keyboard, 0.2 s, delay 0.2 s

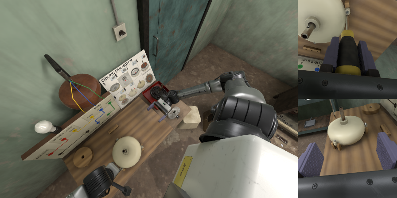R 35 672 216, -73 9 -68, -68 0 73, 92. L -173 636 -92, 0 100 0, -60 0 -80, 29. Base. Camera 1674, 0 90 44, 100 0 0

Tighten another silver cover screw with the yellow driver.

L> d13 r8 w13 q22 x29
